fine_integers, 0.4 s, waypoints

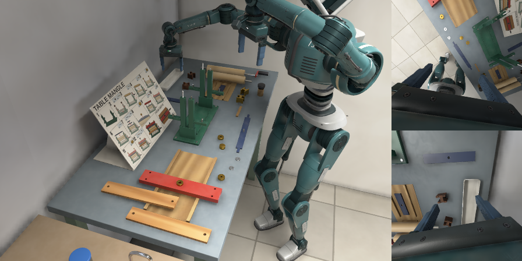R 430 -579 127, -3 2 -100, 82 -56 -4, 86. L 352 -9 420, 0 0 -100, 0 -100 0, 110. Base. Camera 1031 935 952, -35 -72 -61, -90 44 0
42979,-57896,12716,-27498,-14502,326,8600,35178,-933,41990,31410,2,1,11000,0,0,0

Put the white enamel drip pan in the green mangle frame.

44843,-62794,6827,-29058,-11175,191,8600,35227,-918,41916,31411,6,-22,11000,-83,17,-4
